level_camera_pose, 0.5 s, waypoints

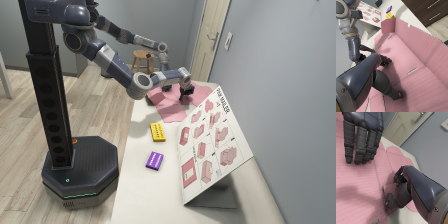R 192 650 1126, 6 100 5, 41 -7 91, 29, tips 16 17 107, 16 77 107, 6 43 74, -10 40 66, -22 39 60. L 54 645 1237, 2 100 -2, -26 2 96, 96, tips 16 9 122, 21 -106 124, 4 -106 125, -13 -107 122, -28 -104 102. Base. Camera 660, 8 56 82, 99 -15 0
R548663532506600505541493591029t500500500i500500500m500500500r500500500l500500500 L514661559502600498474502596096t500500500i500500500m500500500r500500500l500500500 B500500500

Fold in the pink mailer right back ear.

R548652515506600505543493590029i499500500 L512665560499600502476498597085t496498500m503511503
